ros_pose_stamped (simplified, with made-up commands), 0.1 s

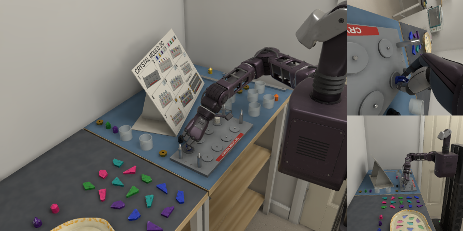R 437 -21 35, 47 10 -88, -21 98 -1, 5, tips 13 26 104, 13 50 105, 6 38 52, -8 35 47, -18 35 43. Base. Camera -2 722 759, 46 -69 -57, -85 -52 -6
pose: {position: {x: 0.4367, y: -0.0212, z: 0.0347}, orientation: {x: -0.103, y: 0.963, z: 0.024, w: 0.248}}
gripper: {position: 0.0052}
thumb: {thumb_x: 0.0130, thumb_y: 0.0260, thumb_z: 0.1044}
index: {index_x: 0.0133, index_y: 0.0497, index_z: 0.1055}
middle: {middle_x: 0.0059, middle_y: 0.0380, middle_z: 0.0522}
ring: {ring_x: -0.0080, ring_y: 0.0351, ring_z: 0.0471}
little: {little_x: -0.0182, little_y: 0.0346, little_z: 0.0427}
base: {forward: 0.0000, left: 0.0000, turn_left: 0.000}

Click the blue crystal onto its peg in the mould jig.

pose: {position: {x: 0.4368, y: -0.0208, z: 0.0305}, orientation: {x: -0.103, y: 0.963, z: 0.024, w: 0.248}}
gripper: {position: 0.0000}
thumb: {thumb_x: 0.0140, thumb_y: 0.0460, thumb_z: 0.0974}
index: {index_x: 0.0163, index_y: 0.0307, index_z: 0.0975}
middle: {middle_x: 0.0059, middle_y: 0.0380, middle_z: 0.0532}
ring: {ring_x: -0.0090, ring_y: 0.0361, ring_z: 0.0471}
little: {little_x: -0.0180, little_y: 0.0346, little_z: 0.0426}
base: {forward: -0.0001, left: -0.0002, turn_left: 0.000}
